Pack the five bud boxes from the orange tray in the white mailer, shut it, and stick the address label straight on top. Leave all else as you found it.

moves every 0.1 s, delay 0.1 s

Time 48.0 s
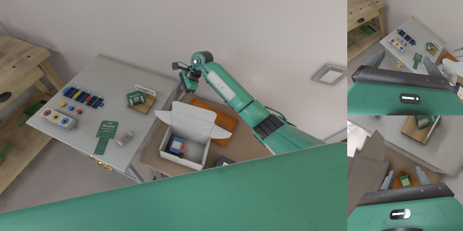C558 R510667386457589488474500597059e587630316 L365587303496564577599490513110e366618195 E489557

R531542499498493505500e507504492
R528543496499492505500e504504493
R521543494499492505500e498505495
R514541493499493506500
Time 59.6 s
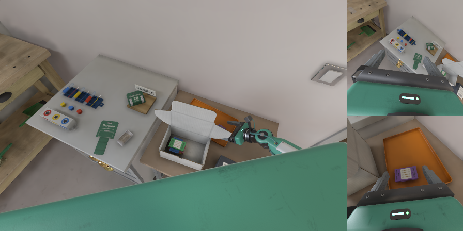C557 R566698358438558553565500576095e637621256 L365587303496564576599490513110e365617196 E489557

hold
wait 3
R500500498
hold
hold
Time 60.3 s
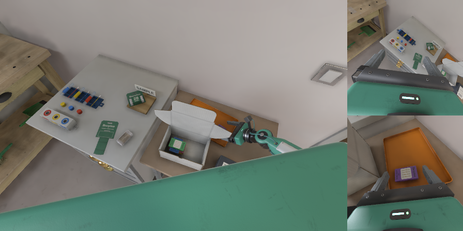C557 R566698357438558553565500576095e637621256 L365587303496564576599490513110e365617196 E489557

hold
R497506501501500501497
R494513503
R492516504
R493516504500500499497
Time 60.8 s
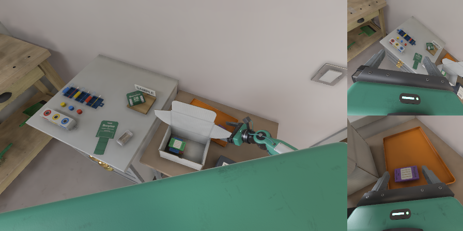C557 R564702359438557554565500576092e632626256 L365587303496564576599490513110e365617196 E489557

R495515503
R497512503
R498506501
R500501500
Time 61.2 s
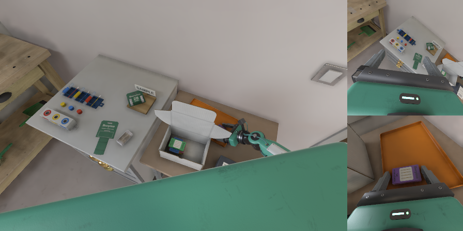C557 R562708360438557554565500576089e628630257 L365587303496564576599490513110e365617196 E489557

hold
R500500499500500500497
R500500499500500500496
hold
R501499499500500500497
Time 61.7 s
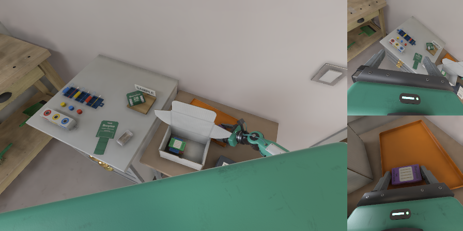C557 R562708360438558554565500576085e628630257 L365587303496564576599490513110e365617196 E489557

hold
R500499499500500501497
hold
R500499500500500500497
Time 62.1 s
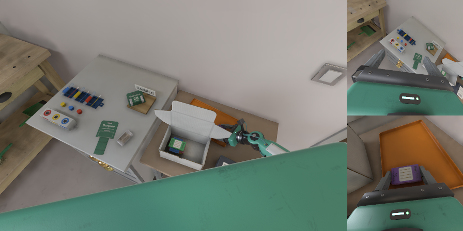C557 R562708360438557553565500576079e628631257 L365587303496564576599490513110e365617196 E489557

hold
hold
hold
hold
R501495498
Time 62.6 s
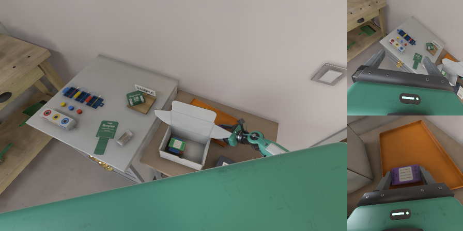C557 R562708360438557553565500576078e628630257 L365587303496564576599490513110e365617196 E489557

R502490496
R505482491500498501500
R508475483500496501500
R512471471500493502500
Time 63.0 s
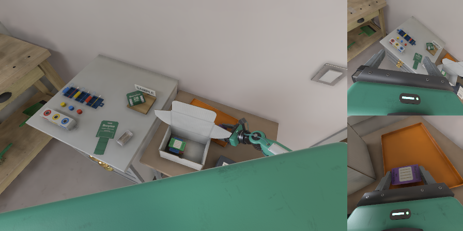C557 R563703358437557552564501577078e634625255 L365587303496564576599490513110e365617196 E489557

R515471461500491502500
R514472454500491503500
R511474451499491503500
R505477449499491502500
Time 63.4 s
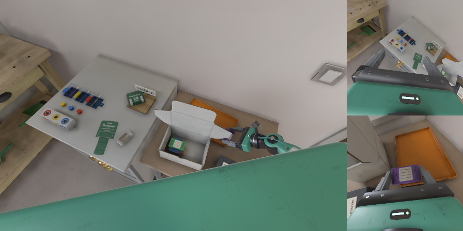C557 R568691341429555544554503584078e642613242 L365587303496564577599490513110e365617196 E489557

R498479450500492501500
R485481454500494501500
R472484462500494502500
R459488475500495501500
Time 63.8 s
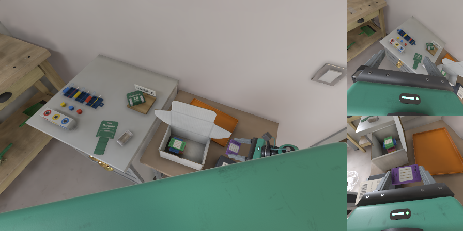C557 R565682322424555536545504589078e647604233 L365587303496564577599490513110e365617196 E489557

R451492487500495500500e503503524
R448494500501496500500e500510538
R447497509501496500500e494518544
R447497515501496500500e483532534
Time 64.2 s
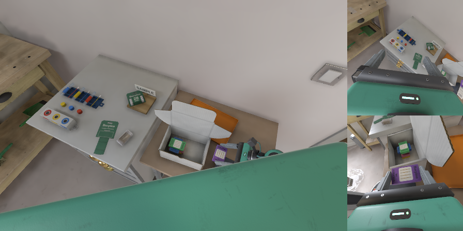C557 R544679317422554531539504592078e647607247 L365587303496564576599491513110e365617196 E489557

R447497518500497499500e469547515
R449497520500498499500
R451498523501498498500
R455501524501498498500
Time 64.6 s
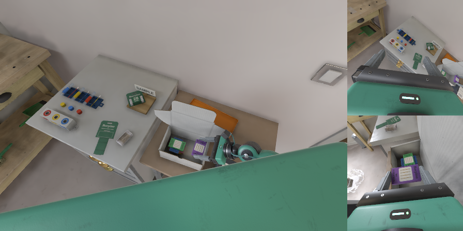C557 R522679325421555528535503593078e631628253 L365587303496564576599491513110e365617196 E489557

R459502524501499498500
R470504518501499498500
R481504510
R492502503
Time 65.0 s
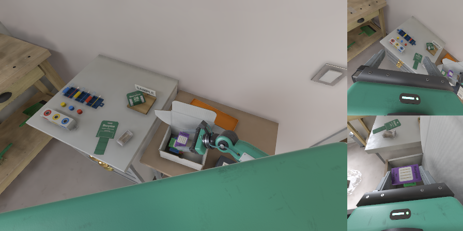C557 R507681334423557528534500594078e618639258 L365587303496564576599490513110e366617196 E489557

hold
hold
hold
hold
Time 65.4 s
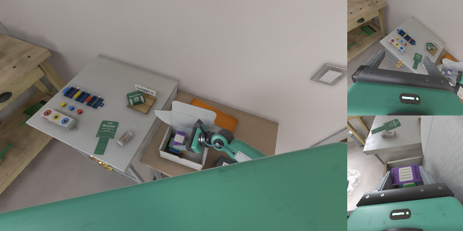C557 R505681335423557528534500594078e616640258 L365587303496564576599490513110e365618196 E489557

hold
R502500500
hold
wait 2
R499511500
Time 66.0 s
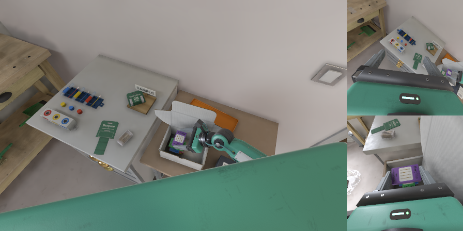C557 R505681335423557528534500594078e617640259 L365587303496564576599490513110e365618196 E489557

R498523500
R498528500
R498526500
R498520500
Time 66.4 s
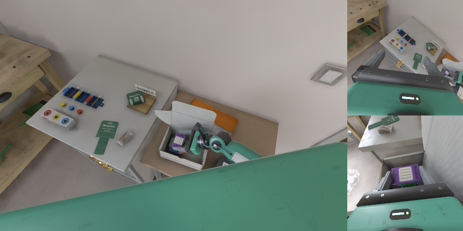C557 R505690336423557527534500594078e614641259 L365587303496564576599490513110e365618196 E489557

R499513500500500499514
R500506500
hold
hold
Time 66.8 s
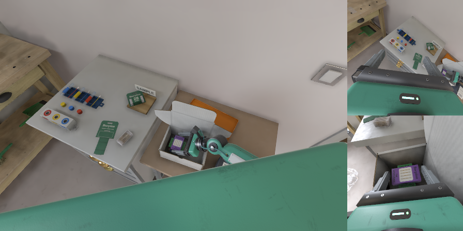C557 R504696336423558527534500594092e613642260 L365587303496564576599490513110e365618196 E489557

hold
hold
R503489498
R505478497
R511469492500500499500
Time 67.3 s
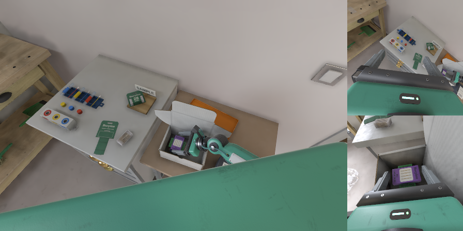C557 R505691335423558528534500594092e614641259 L365587303496564576599490513110e365618196 E489557

R516464486499500498500
R521464479499500497500
R524467475499500496500
R521475477499500496500
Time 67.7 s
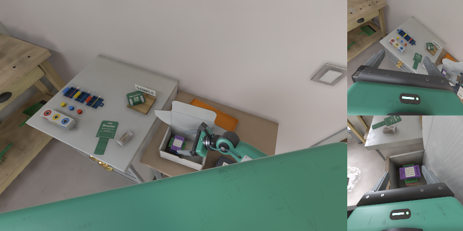C557 R513677328426562527534500594092e624635253 L365587303496564577599490513110e365618196 E489557

R515482483499500497500
R508491491
hold
hold
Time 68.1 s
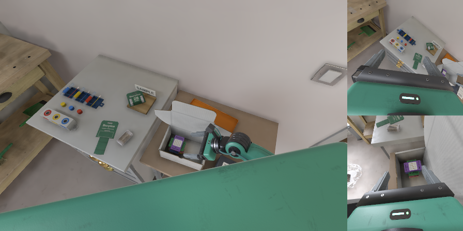C557 R517672324428564526534499594092e628631250 L365587303496564576599490513110e365617196 E489557

hold
B500500499
B497501492
B492502480
R501499498 B487503465
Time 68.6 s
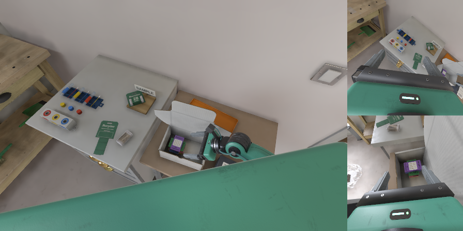C558 R517672323428564526534500594092e628631247 L365587303496564576599490513110e365618196 E489557

R501498497500500500500 B483505452
B478507441
B475508433
B474508428
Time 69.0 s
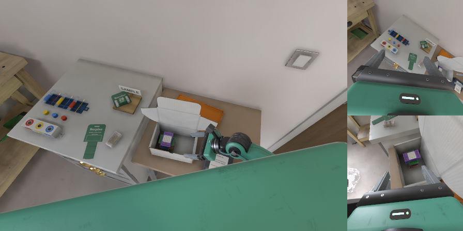C558 R516672323428564526534500594092e628631245 L365587303496564576599490513110e365618197 E489557

B473508425
B474508428
B476508433
B478507440
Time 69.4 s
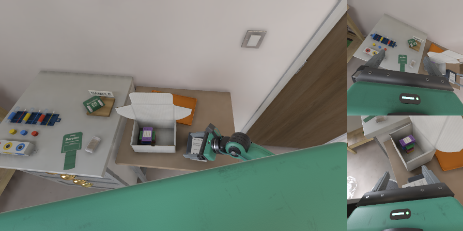C557 R516672324428564526534500594092e628631246 L365587303496564576599491513110e364617198 E488557

B482505450
B487503463
B492502477
hold
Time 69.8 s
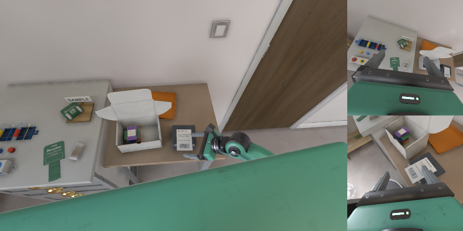C557 R516672324428564526534500594092e628631250 L365587304496564577599490513110e365617197 E488557

hold
hold
hold
hold
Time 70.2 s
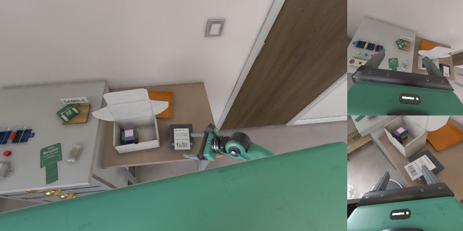C557 R517672323428564526534500594092e628631250 L365587303496564576599490513110e365617196 E489557

R498498505500498501466 L506502503501503500492
R495496514500495502500 L512507510501506500460
R490495528501491503500 L519515521501511500460
R487495538501488505500 L526521529502515501460
